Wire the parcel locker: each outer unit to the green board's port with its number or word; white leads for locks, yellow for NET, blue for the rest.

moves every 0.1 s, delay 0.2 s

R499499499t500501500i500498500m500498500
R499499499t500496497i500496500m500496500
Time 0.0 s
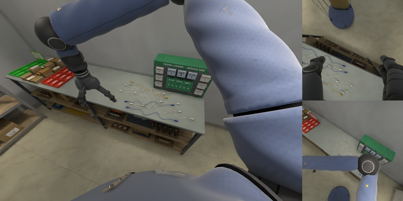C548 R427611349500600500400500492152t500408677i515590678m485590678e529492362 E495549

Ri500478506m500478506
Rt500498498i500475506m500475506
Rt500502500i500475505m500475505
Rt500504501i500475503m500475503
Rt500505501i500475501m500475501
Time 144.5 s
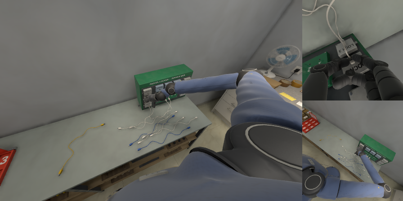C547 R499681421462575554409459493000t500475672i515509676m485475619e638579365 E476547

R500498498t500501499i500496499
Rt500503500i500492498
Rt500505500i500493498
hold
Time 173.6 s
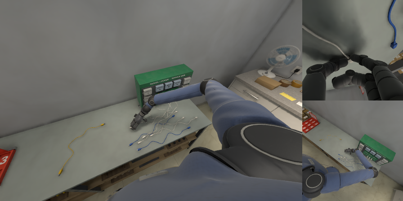C547 R457723369441574469503464407000t500476670i515503672m485475619e601603377 E476547

Rt500511495
Rt500513494
Rt500514494
hold
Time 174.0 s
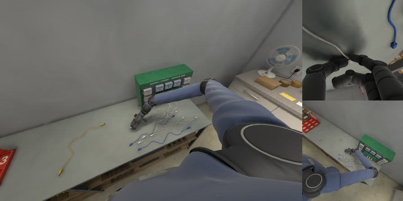C547 R457723369441574469503464407000t500477669i515502671m485475619e601603377 E476547

hold
R496493497
R492487495
R485477492
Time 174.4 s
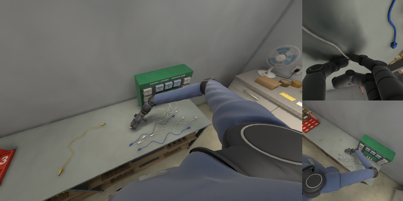C547 R457722369441574469503464407000t500477669i515502671m485475619e601603377 E476547

R480469489e493490507
R475461486e490486509
R472455484e488485510
R471452483e486486510
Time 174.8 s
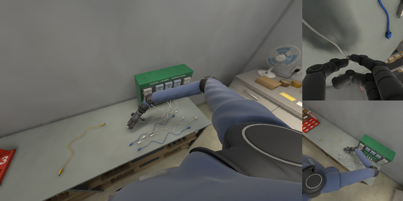C547 R450712366440574469503464407000t500477669i515502671m485475619e599601379 E476547

R472451483e485485510
R473451484e485484510
R474450484e484482510
R476449485e485481510
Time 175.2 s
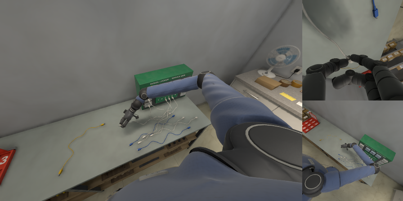C547 R439692359441574469503464407000t500477669i515502671m485475619e593594383 E476547

R478447485e486479510
R480447485e486479509
R482445486e487476509
R485446487e489475508
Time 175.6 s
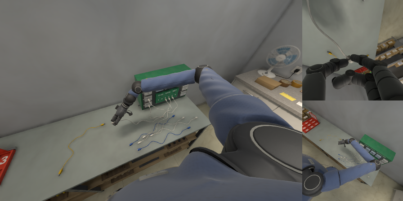C547 R428668353440574469503464407000t500477669i515502671m485475619e585584388 E476547

R486445488e490473508
R488444488
R491444489
R493443490
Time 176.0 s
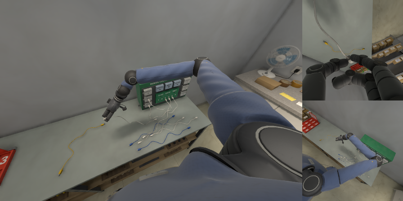C547 R422645348440574470503464407000t500477669i515502671m485475619e580572392 E476547

R495443490e496469504
R497443490e499467503
R499442491e501465502
R502443493
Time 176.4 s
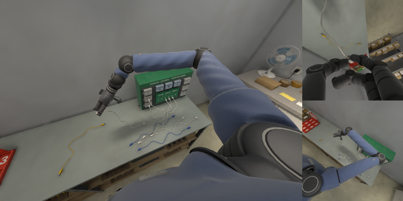C547 R421625345440574470503464407000t500477669i515502671m485475619e577563393 E476547

R506444495
R511445497
R517450499500500501500e522475495
R526458505500502502500e537481492
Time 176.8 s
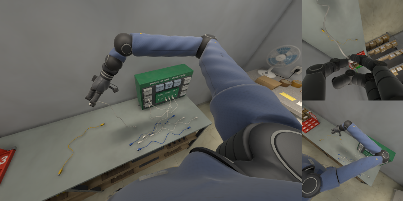C547 R423600343440574470503464407000t500477669i515502671m485475619e578548394 E476547

R534470509499504503500e550491488
R541487514498507504500
R544501518497509504500
R544515520496510503500
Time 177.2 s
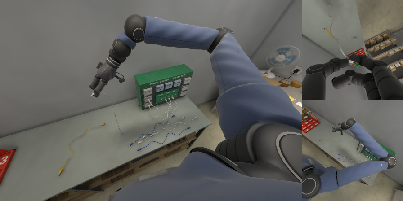C547 R435585347436572472500464407000t500477669i515502671m485475619e592539391 E476547

R542525520494511502500
R540531519493512501500e560525470
R538533519493512500500e555521468
R538535519493513500500e553519467
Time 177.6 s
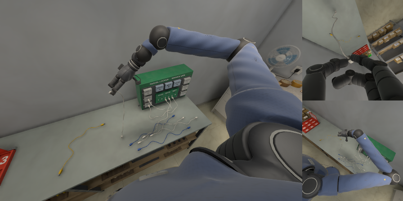C547 R455594357429567479485456412000t500477669i515502671m485475619e623550378 E476547

R538536519493514500500e550518465
R539536519493514500500e547517464
R539532520494514500500e543509464
R539534519494514499500e542506463
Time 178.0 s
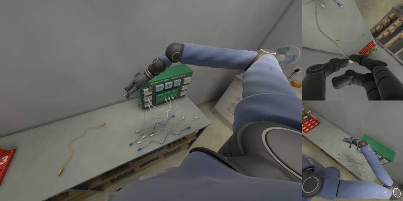C547 R469608365426565485470448420000t500477669i515502671m485475619e638557369 E476547

R540532519494514499500
R540532519495514499500
R541531519495515499500
R541530519496515498500
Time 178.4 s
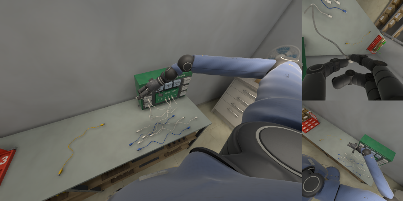C547 R488624375424565496453441434000t500477669i515502671m485475619e658560351 E476547

R542529519496514498500
R542528519497514498500
R543528519497514498500
R544527518498514498500
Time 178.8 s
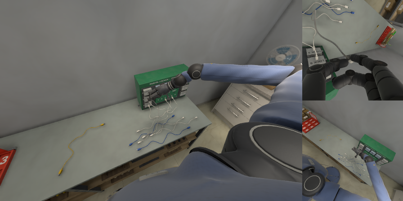C547 R506637384426566507440438450000t500477669i515502671m485475619e669559337 E476547

R544526519498514497500
R544524519499513497500
R544524519499513497500
R545524518499513497500
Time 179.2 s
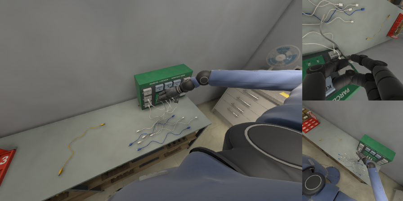C547 R525649393430569519429439465000t500477669i515502671m485475619e676556327 E476547

R546522519500513497500
R546522519500513497500
R546522519500513496500
R544522519500512496500
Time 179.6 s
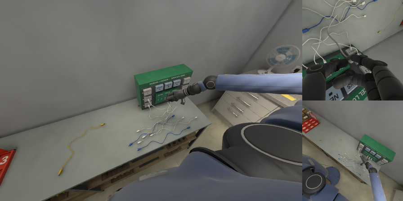C547 R545659402438572531422441479000t500477669i515502671m485475619e680553319 E476547

R544523520501512496500
R543524520501511496500
R543525522501511496500
R540526524501511497500
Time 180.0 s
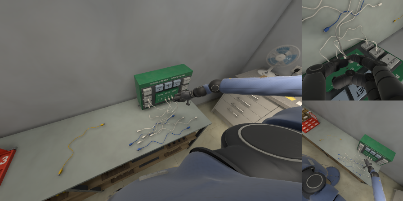C547 R564670411448575540416446493000t500477669i515502671m485475619e682551315 E476547

R537528525502511497500
R529529529502510497500
R521531531502509497500
R509532535502507498500
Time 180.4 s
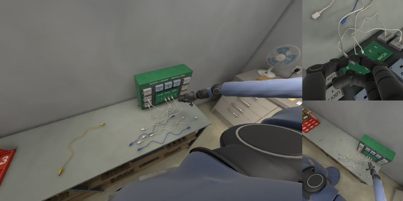C546 R580683423457576549414449505000t500477669i515502671m485475619e681554318 E476547

R499530538502506499500e481524532
R490524536e479523532
R486518536502503500500e478520532
R487512525
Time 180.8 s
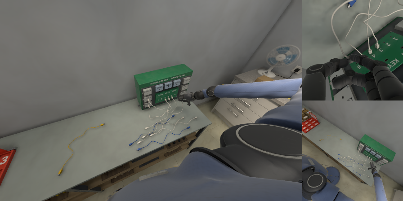C547 R582695438462576553414450510000t500477669i515502671m485475619e674563328 E476547

R491504515
R496499506
R498498501
hold
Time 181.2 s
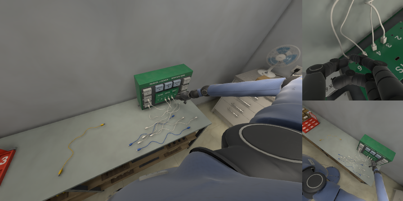C547 R579699446463575554414450511000t500477669i515502671m485475619e669567334 E476547

hold
hold
hold
hold
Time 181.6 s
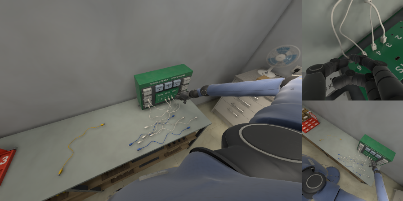C547 R579699447463575554414450511000t500477669i515502671m485475619e669567335 E476547

R498497498
hold
hold
hold
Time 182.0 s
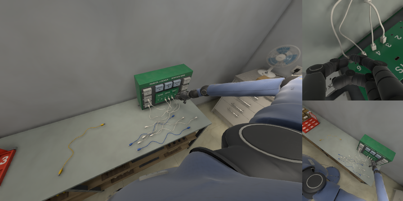C547 R578699447463575554414450511000t500477669i515502671m485475619e669567335 E476547

R499499501501499500500
R497499504
R495499507502499501500
R494499509503499501500
R496500508
